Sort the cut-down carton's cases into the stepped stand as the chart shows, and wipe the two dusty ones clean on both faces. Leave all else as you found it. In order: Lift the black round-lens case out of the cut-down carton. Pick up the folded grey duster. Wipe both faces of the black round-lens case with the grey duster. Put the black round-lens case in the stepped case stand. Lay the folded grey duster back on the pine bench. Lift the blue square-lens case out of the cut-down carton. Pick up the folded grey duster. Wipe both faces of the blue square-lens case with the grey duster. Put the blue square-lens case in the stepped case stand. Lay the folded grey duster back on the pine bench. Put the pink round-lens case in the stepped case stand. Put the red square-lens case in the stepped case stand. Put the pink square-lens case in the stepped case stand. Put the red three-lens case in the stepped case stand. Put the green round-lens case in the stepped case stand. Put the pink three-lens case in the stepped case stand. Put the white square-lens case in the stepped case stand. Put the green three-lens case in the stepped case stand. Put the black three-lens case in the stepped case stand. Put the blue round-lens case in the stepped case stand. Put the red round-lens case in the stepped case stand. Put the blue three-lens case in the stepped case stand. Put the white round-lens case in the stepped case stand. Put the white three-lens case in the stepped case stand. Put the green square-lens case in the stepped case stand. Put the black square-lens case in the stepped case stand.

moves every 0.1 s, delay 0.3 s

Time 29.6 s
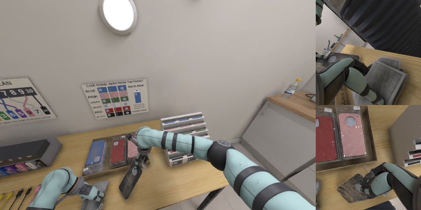C535 R476641316450569447547572551006t512528604i519548605m503546605e555584298 L429664290500600500400500506051t513509604i518445605m504445605e405622222 E506532

Li500506500m500505500
Li500506500m500505500
Li500506500m500505500
Li500506499m500505500
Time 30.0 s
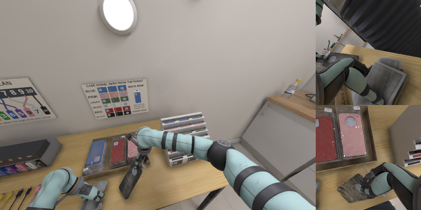C535 R476641316450569447547572551006t512528604i519547605m503546605e555584298 L429664290500600500400500506045t513509604i518451606m504451605e405622222 E506532

L500498499t500502500i500507499m500506500
L500493499m500506499e499500500
L500485499i500504499m500505500e495497501
L500474499t500486504i499506498m500504498e486491502
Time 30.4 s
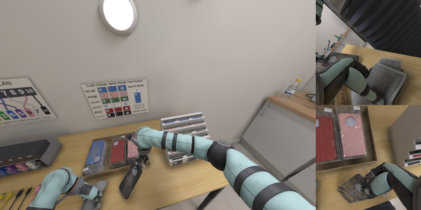C535 R476641316450569447547572551006t512528604i519547605m503546605e555584298 L428664290500600500400500506039t513509604i518458605m503457606e405622222 E506532

L502464499500500499500t500472504i498513493m501507495e480486503
R501499499t499518494 L508460501503501496500t501461501i498518489m501509493e483488503
L514462504507501494500t502467498i498516490m500509495e491494503
L521473507510501491500t502472497i498514491e506505501
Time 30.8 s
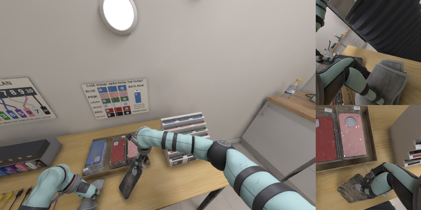C535 R476641316450569447547572551006t512528604i519547605m503546605e556584298 L429654290500600500400500506023t512500606i517465603m504463604e400618223 E506532

Rt500519493 L526483509513502488500e520515499
L529489510514502487500e529519498
L529491510515502488500
L529491510515502488500
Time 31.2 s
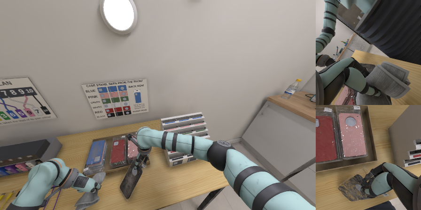C535 R476642317450569447547572551006t511528605i519547605m503546604e556584298 L437642294513598515401512509015t512492607i517466602m504465603e402620223 E506532

L528492510514502488500i498515491
L526493510514502488500
L523494509512501489500e533511501
L517495506509501492500i498516490m500508495e522507501
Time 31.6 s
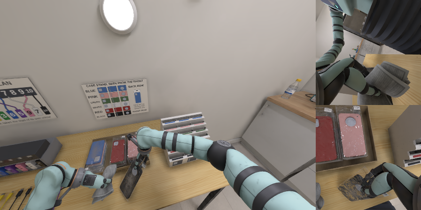C535 R476641317450569447547572551006t511528605i519547605m503546604e555584298 L450638300531588535405527516014t512492607i517465603m504464604e416627222 E506532

L511496503506501496500e509503500
L505497500e502501500
L502498499501500499500
hold
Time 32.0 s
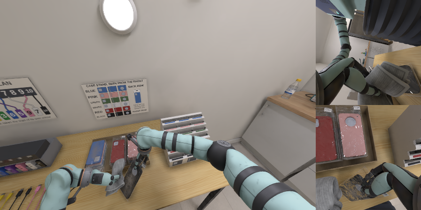C535 R476641316450569447547572551006t511528605i519547605m503546604e555584298 L458636303542578546409536523014t512492607i517465603m504464604e425630222 E506532

Lt502474496
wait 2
Lt502470494i497517489m501509494
Lt503461487
R501500500 L503500501
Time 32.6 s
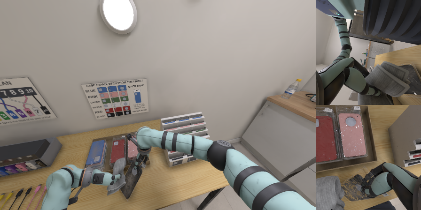C535 R476641316450569447547572551006t511528605i519547605m503546604e555584298 L459636303543578546410536523014t513492606i517466603m504464604e425630222 E506532

R501503500499499500500 L506502504e497500504
R501505500498499501500 L510506509e496500508
R501507500497499502500 L514511514499499501500m501508495e499501512
R501506500 L516512515e500501513
R501505500499499501500 L514512513e503502511
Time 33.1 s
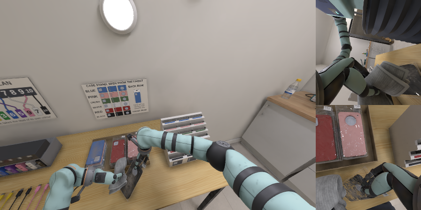C535 R476643317450568446546573550006t511528605i519547605m503546604e555585298 L461638306543577546410537523012t513490605i517466602m504465603e425630224 E506532

L510510509e504502508
R501499499500500500500 L507507504e501501503
L515502491e501499492
Ri499490496 L526500479e500497481
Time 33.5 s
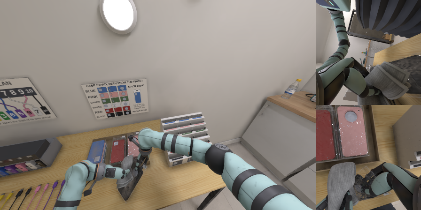C535 R476646317450566443544576549006t511528605i519547605m503546605e554587296 L466644312543578545410537523012t513490605i517466602m504465604e425631229 E506532

L511501488e492496491
Rt504519493i499492497m502490496 L487503507
L494502505
L516498491
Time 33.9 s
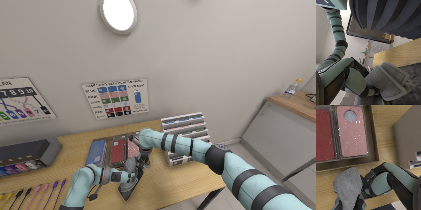C535 R477646317450566443544575549006t511529604i520548605m503547605e554588297 L472645308542578546409536522012t513490605i517466602m504465604e423630225 E506532

L510498494
L488501508
L493501504
L514499489e512503491
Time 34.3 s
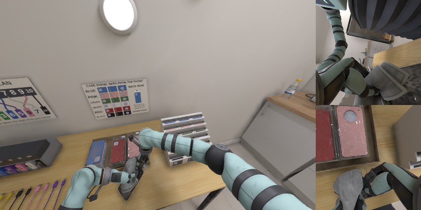C535 R477646317450566443544575548006t512530604i520549605m506548606e554587296 L472645307542578546409536522012t513490605i517466602m504465604e423630224 E506532

L508508478e514500477
L486522474e503494471
L473531472e497491470
L469533473e497491474
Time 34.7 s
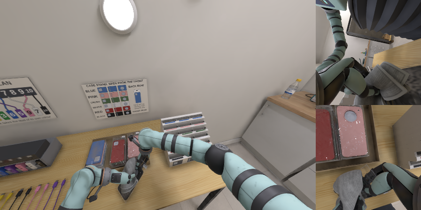C535 R477646317450566443544575548006t513530604i520549605m506548606e554587296 L472647304542578546409536522012t512490605i517466602m504465604e424630221 E506532

L471523490e492495492
L475509511e486500513
L493492525
L515476531
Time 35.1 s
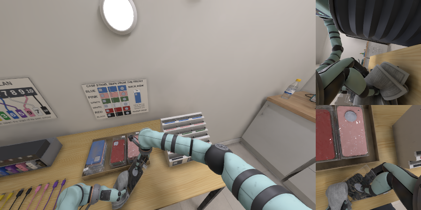C534 R476646318450566444544575549006t513530604i520549605m506548606e554587298 L460659296543578546410536522012t513490605i517466602m504465604e421626212 E506532

L527469531
L531468528
L533477508e512506515
Rt501519492i498489496 L532490485e520505490
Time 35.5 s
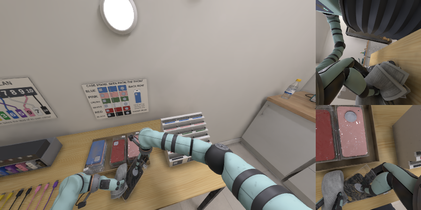C535 R477646318450566443544575549006t513530604i520549605m506548606e554587297 L462651307542578545409536522012t513490605i517466602m504465604e418628223 E506532

L511498489e509502492
Ri498490496m499488494 L486502507e493499508
L493501505
R499499500 L516498490
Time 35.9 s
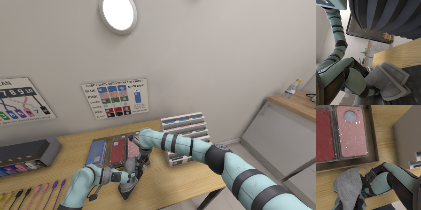C535 R476646317450566443544575549006t513530604i521549605m506548606e554587297 L472645307542578546409536522012t513490605i517466602m504465604e421630225 E506532

L507507481
L481522479
L466531478e495492475
L466532477e497493478
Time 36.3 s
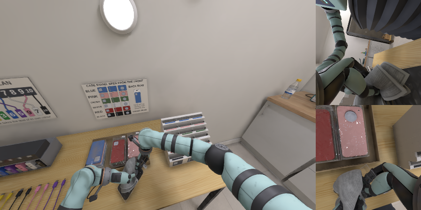C535 R477646317450566443544575548006t513530604i521549605m507548606e554587296 L472647305542578546409536522012t512490605i517466602m504465604e422629221 E506532

L484512496e497498497
L508485521
L527472528
L538470520
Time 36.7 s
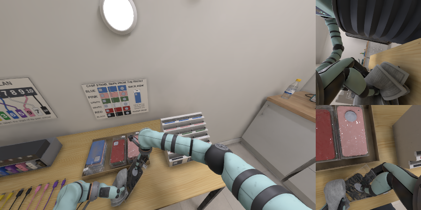C535 R477646318450566444544575549006t513530604i521548605m507548606e554587298 L460656299543578546410536522012t513490605i517466602m504465604e420627215 E506532

L526476508
L507483498
L490481492500499500500e490496498
L479474492498498500500e481492498
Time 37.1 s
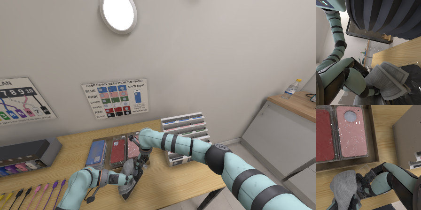C535 R476646317450566443544575548006t513530604i521548605m507548606e554587296 L471645307542579546409536522012t513490605i517466602m504465604e420629224 E506532

L473474506494495500500e474490511
L470478523491492501500e471490526
L469481532489491501500e471488534
L469483535488490501500e473486536
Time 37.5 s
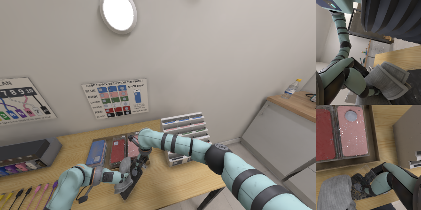C535 R476646317450566443544575549006t513530604i521548605m507548606e554587297 L463636307540580544408537517012t512490605i517466602m504465604e412626226 E506532

L469483536488489502500e475483536
L469483535488489502500e477481535
L469483535488489502500e480479535
L469484535489489502500i497516490
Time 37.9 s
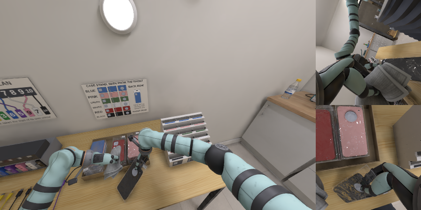C535 R476646317450566443544575548006t513530604i521548605m507548606e554587296 L449629322534588534407537496012t511490604i517466602m504465604e400619241 E506532

L471485533490489502500
L475486529490490502500
L481489521493493502500
L489492513496496502500
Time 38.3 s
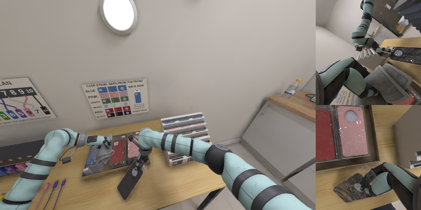C535 R476646317450566443544575549006t513530604i521548605m507548606e554587296 L435623337528593522409533475012t509490604i517466602m504464604e392610255 E506532

L495496505498497501500
L499498500
hold
L501498499
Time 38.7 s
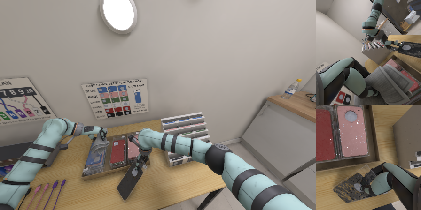C535 R477646317450566443544575548006t513530604i521548605m507548606e554587296 L428620344526595516411530466012t509490604i517466602m504464604e389604262 E506532

L501498499500500501500
hold
L501499499
L502499499500500501500
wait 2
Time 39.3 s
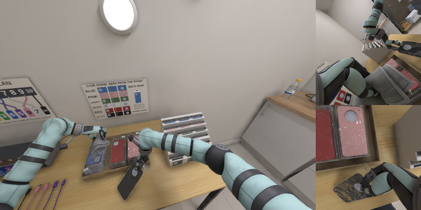C535 R477646317450566443544575548006t513530604i521548605m507548606e554587296 L428620344525595516411530466012t509490604i517466602m504464604e389604262 E506532

R501492499500500499500
R501484499501499498500
R504477499505496499500
R508472500509494500500
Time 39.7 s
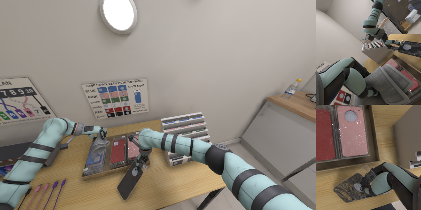C535 R477646317450566443545575548006t513530604i521548605m507548606e554587297 L428620344525595516411529466012t509490604i517466602m504464604e389604262 E506532

R512477501513493501500
R514484502516493503500
R515487502516493504500
R516487503516492504500
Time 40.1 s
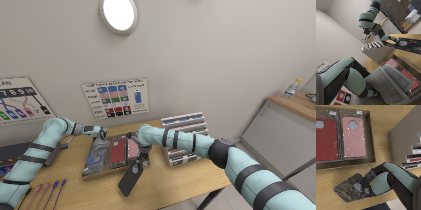C535 R479636318455572448542569559006t513530604i521548605m507548606e560581300 L428620344525595516411529466012t509490604i517466602m504464604e389604262 E506532

R515487503517492504500 L503499498499500501500
R515488502517492504500 L507499497498499500500
R515489502516492504500 L513500495497498500500
R515488502516493504500 L519501493495498500500
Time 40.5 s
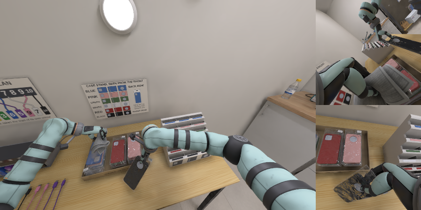C535 R485631320456581462531553579006t513530604i521548605m507548606e572580299 L428620344525595516411529466012t509490604i517466602m504464604e389604262 E506532

R516488502517493503500 L525501492493498499500e505505503
R516490501517492503500 L530501491492497498500
R516491499516492503500 L533503489491496498500
R516492498516492503500 L534503489491496499500
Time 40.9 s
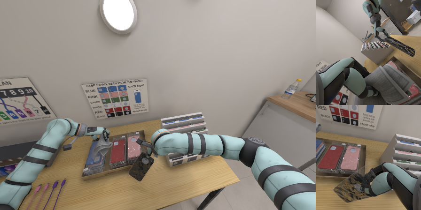C535 R492626322454586479518532593006t513530604i521548605m507548606e583581297 L435621342526596511412528462012t509490604i517466602m504464604e390606262 E506532

R516494496517492502500 L534503489491496499500
R516494495517492502500 L534503489491496498500e510507506
R517496494517492502500 L535503489490496498500
R517498492517492501500 L535503489490497498500
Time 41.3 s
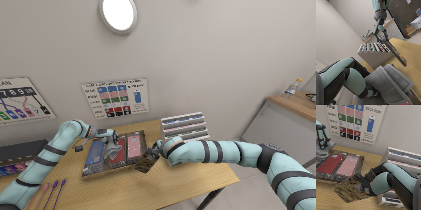C535 R498623322452588496505507600006t513530604i521548605m507548606e594584291 L449623338528596500415524454012t508490604i517466602m504464604e392607264 E506532

R517499490517492501500 L534503489491497498500
R517500489517492500500e523504480 L534503488491496498500
R517501487517492499500e522503479 L534503488491496498500
R517503486517493499500e522505476 L534502489491496498500
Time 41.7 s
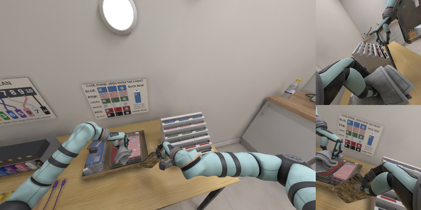C535 R505621320450586513493481598006t513530604i521548605m507548606e604587283 L464625333531594487418520446012t507489604i517466602m504464604e397610267 E506532

R518505484517493499500 L534503489491496498500e519510507
R518506482517492498500 L534504489491496498500
R517507480517492498500 L534503489491496498500
R517509479517493498500 L534503489490496498500
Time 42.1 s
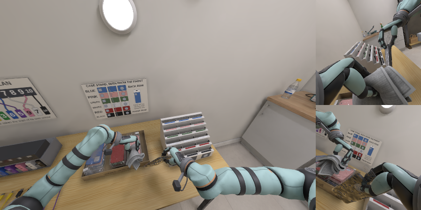C535 R512622316450582527483460590006t513530604i521548605m507548606e612589276 L478627329535591478422515439012t506489604i517466602m504464604e401612270 E506532

R517509479517493497500e516503470 L534503489490496498500
R517509480518493497500e515500473 L533503490491496498500
R517509480518493497500 L531504490492496498500
R517512480517493497500 L530503490492497498500e523509502
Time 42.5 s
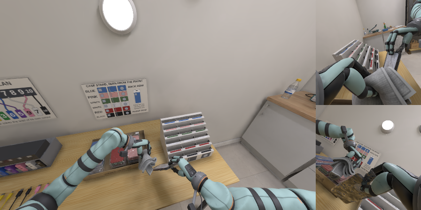C535 R520626307448574543470437571006t513530604i521548605m507548606e622591259 L495629323540585466427507432011t506489604i517466602m504464604e412617274 E506532

R515519482515494497500 L525502491493497499500t510464490
R512525485512495498500 L520502493494498499500
R505523491507496499500 L513501495496499499500
R500516497 L507500497498499499500
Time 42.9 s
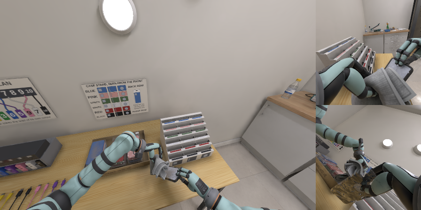C535 R528631299447563556460423549006t513530604i521548605m507548606e626592248 L509631319545579458430501428011t505489604i517466602m504464604e421620275 E506532

R499507499
hold
hold
hold
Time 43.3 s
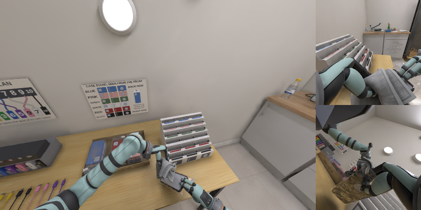C535 R530641296445559559457419541006t513530604i521548605m507548606e625595246 L514632317547576455432498427011t505489604i517466602m504464604e424621275 E506532

R500499500
hold
L498499500
R499498499
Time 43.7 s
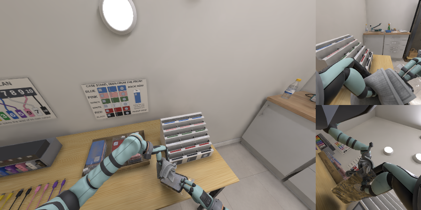C535 R530641296445559559457420541006t513530604i521548605m507548606e625595247 L514632317547576455432498427011t505489604i517466602m504464604e424621275 E506532

hold
L499498499
hold
hold
R499501499 L503502496
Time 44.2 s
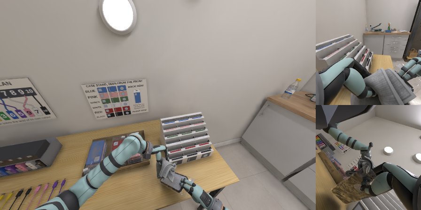C535 R530641296445559559457420541006t513530604i521548605m507548606e625595246 L514632317547576455432498427011t505489604i517466602m504463604e424621275 E506532

R499503499501500501500 L507507491
R499505498 L514513484
R499506497502501501500 L520518479
R499506498 L521519479
R499504498501501501500 L518517481
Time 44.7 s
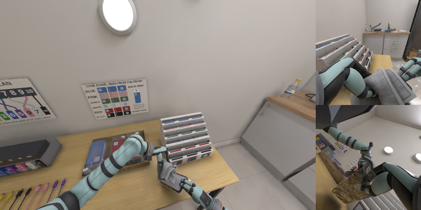C535 R530642296445558559457419540006t513530604i521548605m507548606e624596246 L516635315547576455432498427011t505489604i517466602m504463604e426623272 E506532

L511513487e511508486
L503508491
L489503482
L479501474
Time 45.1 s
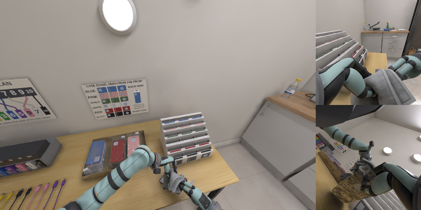C535 R530645296445556561459418539006t513529604i521548605m507548606e623599246 L525643307546576455432498427011t504489604i517466602m504463604e431628266 E506532

L493502493
L509503514500500500500
R500499501 L502500503
L490496483
